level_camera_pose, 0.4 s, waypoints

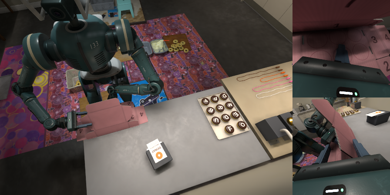R -372 825 305, 94 23 26, 27 -1 -96, 71. L -261 928 336, -10 62 -78, -99 0 13, 0. Base. Camera 946, -2 88 48, 100 2 0
R407706326594523526527499404071 L435732334490562422401500513000 B500500500

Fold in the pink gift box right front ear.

R405711334592530525531484406070 L435735335490565425401500513000
